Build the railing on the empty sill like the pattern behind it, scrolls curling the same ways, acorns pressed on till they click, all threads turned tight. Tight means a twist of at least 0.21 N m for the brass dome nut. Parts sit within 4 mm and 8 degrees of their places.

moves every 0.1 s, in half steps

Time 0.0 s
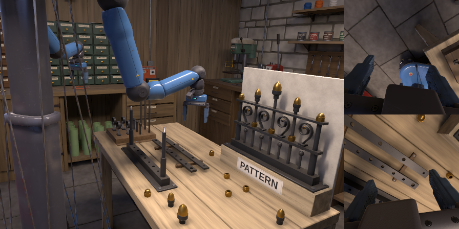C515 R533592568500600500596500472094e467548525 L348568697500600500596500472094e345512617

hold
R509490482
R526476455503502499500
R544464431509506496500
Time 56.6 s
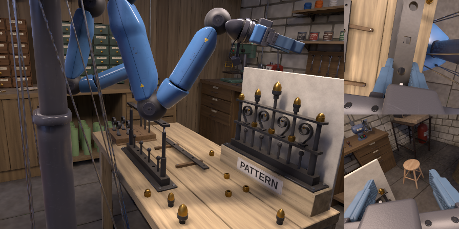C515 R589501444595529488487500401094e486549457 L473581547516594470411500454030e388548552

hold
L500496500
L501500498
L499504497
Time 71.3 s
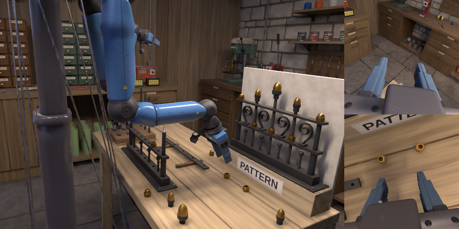C515 R561614501539591514534499406054e465552461 L475501668546529584588500452050e425549578

R593556466500528500500
R579554472502516501500
R561552480
R533546488
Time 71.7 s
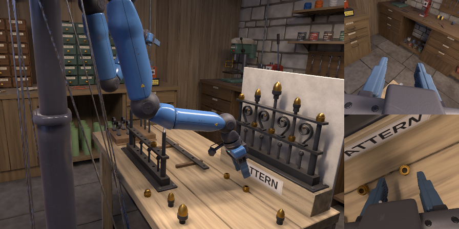C515 R579626495540591509522501402054e482550466 L475501668546529584588500452050e425549578

R511538497
R501522503
hold
R497500501499500502500
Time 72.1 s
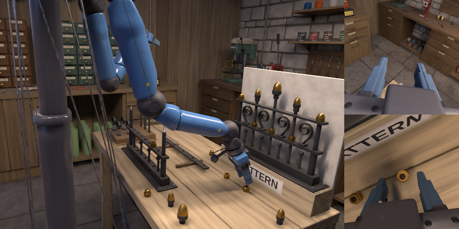C515 R580631495540591509522500402054e485549467 L475501668546529584588500452050e425549578

R498500499
hold
R502504501
R504528500
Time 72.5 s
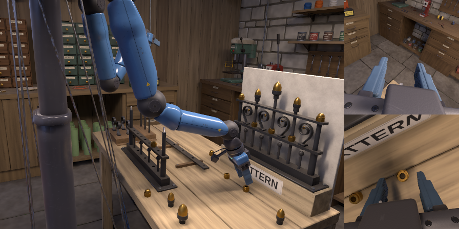C515 R580632495540591509522500402054e486549468 L475501668546529584588500452050e425549578

R508550502
R508550502
R506538501
R504522500
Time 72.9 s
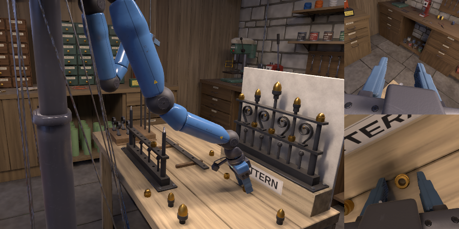C515 R582642495539591509522500402054e493546470 L475501668546529584588500452050e425549578

hold
hold
hold
R498498499500500500460
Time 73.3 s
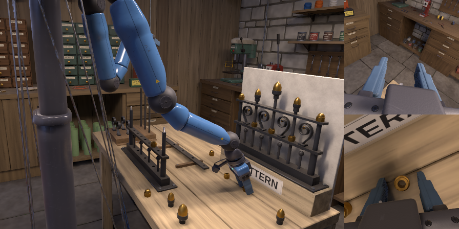C515 R582642495540591509522500402054e494546470 L475501668546529584588500452050e425549578

R500500500500500500460
R500500500500500500460
hold
R500500500500500500460
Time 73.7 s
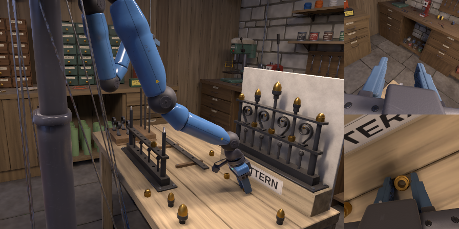C515 R582642495540591509522500402026e494546470 L475501668546529584588500452050e425549578

hold
R499496502
R494476503
R485454508500498500500
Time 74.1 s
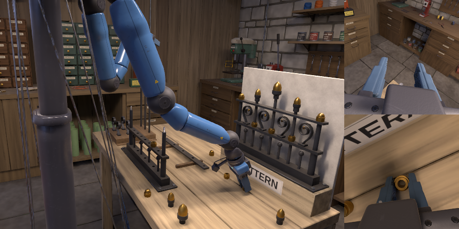C515 R581640495540591509522500402026e492547470 L475501668546529584588500452050e425549578

R459440521499486502500
R434432535498474504500
R415430543497464505500
R408432548496456507500
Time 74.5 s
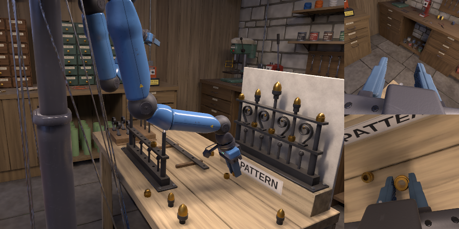C515 R569626502535592514538499408026e476551466 L475501668546529584588500452050e425549578

R405436554495450509500
R405440554495446509500
R404442555496442507500
R403442557496440507500
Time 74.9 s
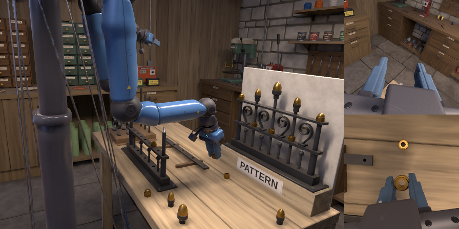C515 R548612513523595522571499429026e464552461 L475501668546529584588500452050e425549578

R402444561495440504500
R402448561496438503500
R399450561499436502500
R397454560504438502500
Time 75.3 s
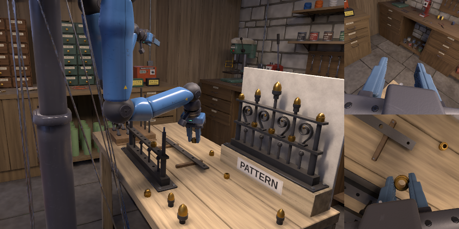C515 R526600525511596527595498469026e459552458 L475501668546529584588500452050e425549578

R394462561506440501500
R393472560508442502500
R387484557511444501500
R382498555512446504500
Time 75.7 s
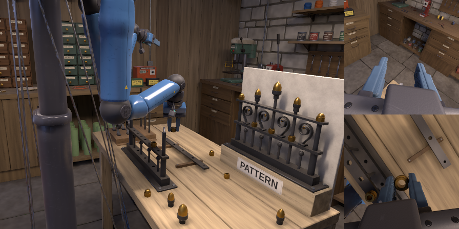C515 R502594538497594533599499511026e458552454 L475501668546529584588500452050e425549578

R382512550511452506500
R388524544509458505500
R402536534507466504500
R423542525505478503500
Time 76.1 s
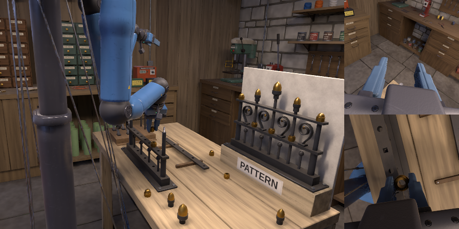C515 R478599546484592536591500541026e459551451 L475501668546529584588500452050e425549578

R454544514502488501500
R483542507
R496526503
hold
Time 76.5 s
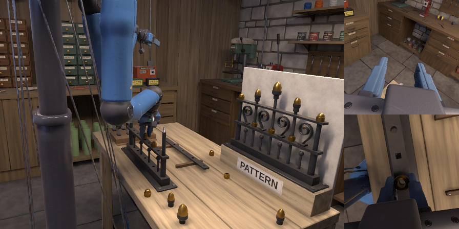C515 R472607548482592536589500546026e460551451 L475501668546529584588500452050e425549578

hold
hold
R501508498
R501514498
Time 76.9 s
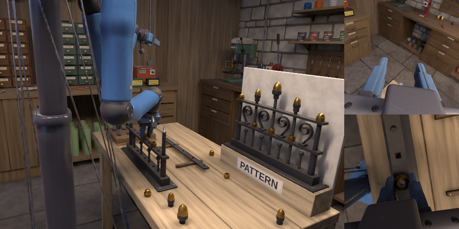C515 R472608548482592536589500546026e460551451 L475501668546529584588500452050e425549578

R500510500
hold
R500500500
hold
R500500500500500500528
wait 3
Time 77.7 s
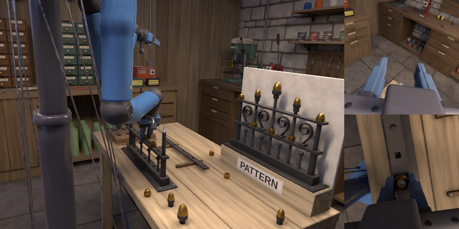C515 R472609548482592536589500546029e460551451 L475501668546529584588500452050e425549578

hold
hold
hold
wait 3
R500496500
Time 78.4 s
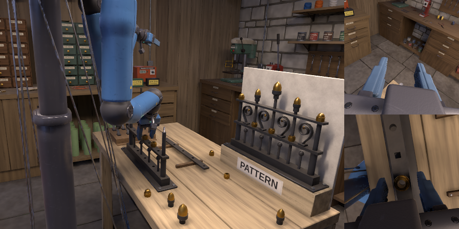C515 R472609548482592536589500546054e460551451 L475501668546529584588500452050e425549578

R501476498
R506456497500502500500
R529452493500508500500
R555456486498518499500
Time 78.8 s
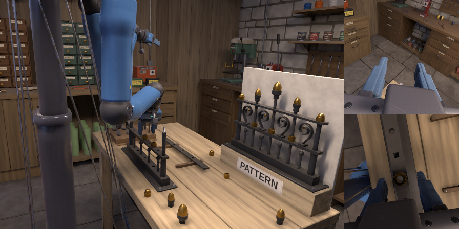C515 R475601547483592536590500544054e459551451 L475501668546529584588500452050e425549578

R581460480494530499500
R602466475491538500500
R614478470489546499500
R616490467488552498500
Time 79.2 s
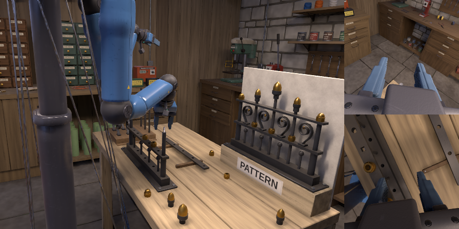C515 R496594542493594535598501517054e459552455 L475501668546529584588500452050e425549578

R614504466489556499500
R612518465489560499500
R610532464491562500500
R606540464493564501500
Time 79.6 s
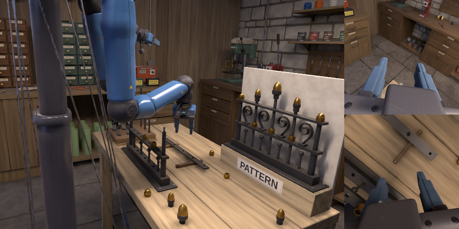C515 R521597535506596527596501474054e463552461 L475501668546529584588500452050e425549578

R605548466496564500500
R603554469498560499500
R600558470499556497500
R599560472499554497500
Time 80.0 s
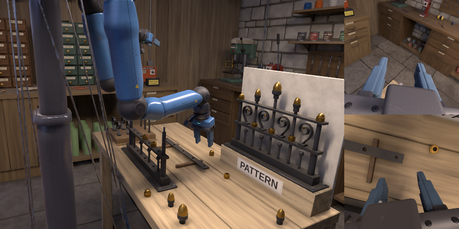C515 R543609528517596520575501434054e471551467 L475501668546529584588500452050e425549578

R596562474501550498500
R593564475501544498500
R579564479499532497500
R560562485499522497500
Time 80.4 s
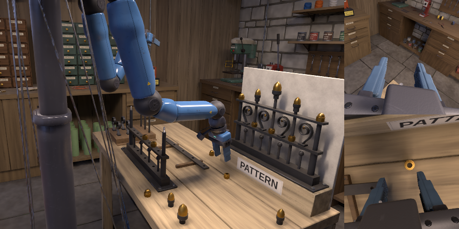C515 R563622523523596514550500414054e483549474 L475501668546529584588500452050e425549578

R533554493
R510542499
R500524500
hold
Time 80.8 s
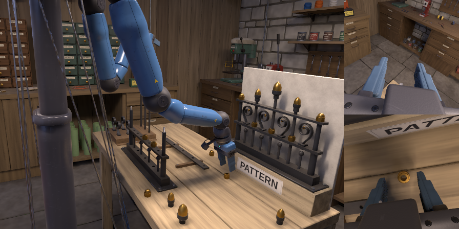C515 R567632522524596513546500411054e489547476 L475501668546529584588500452050e425549578

hold
hold
R499528497
R498552495
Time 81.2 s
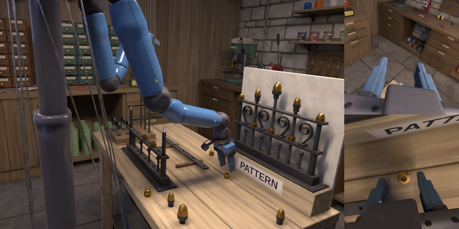C515 R567634522524596513546500411054e490546477 L475501668546529584588500452050e425549578

R499552497
R500538500
R498522499
hold
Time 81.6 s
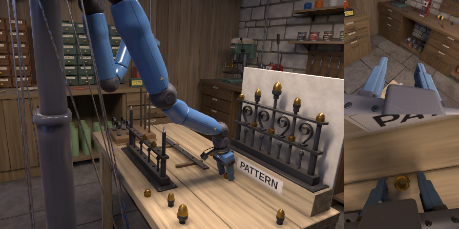C515 R567643522524596513546500411054e495544480 L475501668546529584588500452050e425549578

hold
hold
R500500500500500500460
R500500500500500500460
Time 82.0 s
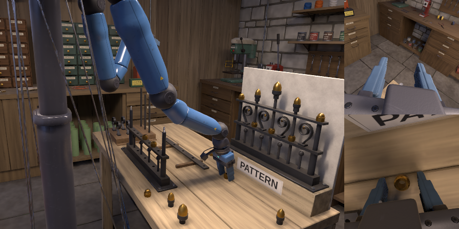C515 R567643522524596513546500411054e495544480 L475501668546529584588500452050e425549578

R500498500500500500460
R500498500500500500460
R500500500500500500468
hold
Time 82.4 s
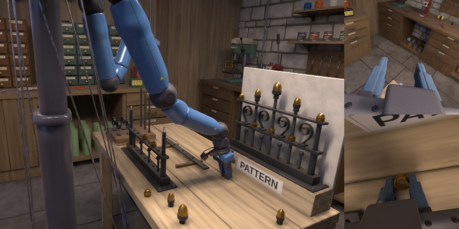C515 R567643522524596513546500411026e495544480 L475501668546529584588500452050e425549578

R500494500
R499466502500498500500
R495436504500494500500
R483422514500488500500
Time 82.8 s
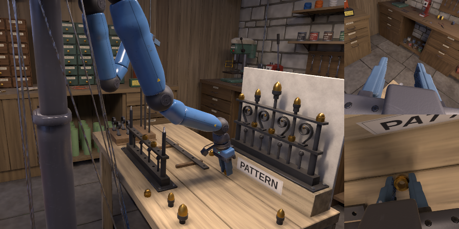C515 R567636522524596513548500412026e490546477 L475501668546529584588500452050e425549578

R468420526500482500500
R454416539500474500500
R448414547500470500500
R458424541500478500500
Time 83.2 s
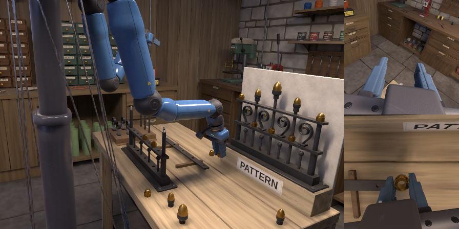C515 R558617530522596517563499422026e481549473 L475501668546529584588500452050e425549578

R472444526502488501500
R486470513
R495492504499498502500
hold
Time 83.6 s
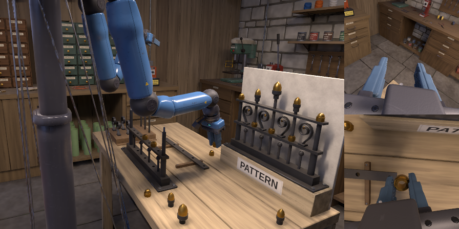C515 R554610533521596519567500426026e479550473 L475501668546529584588500452050e425549578

R500498500
hold
B496503500
B490507500
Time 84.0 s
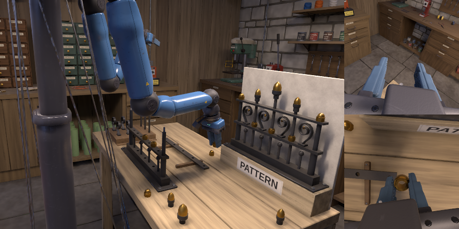C515 R554610533520596518567500426026e478550473 L475501668546529584588500452050e425549578

B483513500
R493496501501500498500 B476518501
B470522501
B465525501
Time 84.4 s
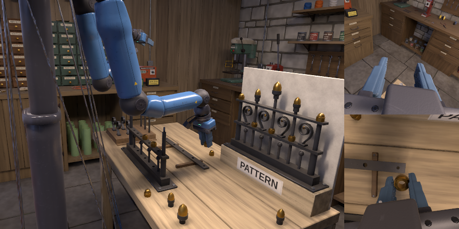C515 R542610535520596519567500426026e466550475 L463501670546529584588500452050e413549580

B462527501
B461529501
B460529500
B460529500
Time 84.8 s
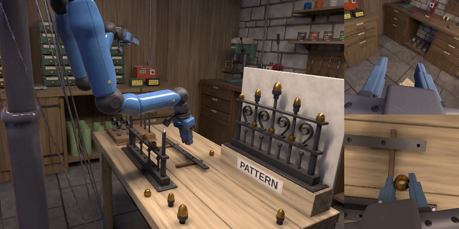C515 R520610539520596519568500426026e445550479 L441501674545529584588500453050e391549583

B461528501
B464527501
B468524501
B473520500
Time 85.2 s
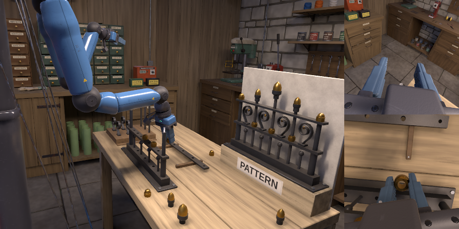C515 R500610543521596519568500426026e425550482 L420501677545529584588500453050e371549586

B479515500
B486510500
B493505501
hold
